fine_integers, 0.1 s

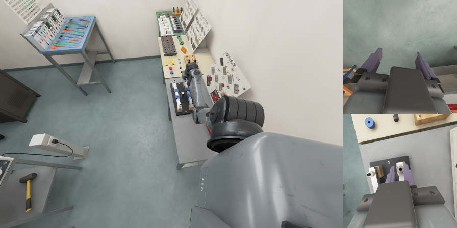R 219 -845 957, 16 -43 -89, -93 -36 0, 23. L 579 275 968, 0 0 -100, 0 -100 0, 94. Base. Head -77 60. Camera 174 -65 1673, 11 -48 -87, -98 -22 0
21925,-84510,95691,23220,-15910,5659,2253,57925,27509,96835,-31413,1,-1,9400,0,0,0,-13501,10504

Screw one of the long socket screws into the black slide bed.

21939,-84566,96402,25006,-13057,4775,1853,57918,27499,96865,-31416,1,-3,9400,-2,3,-1,-13486,10506
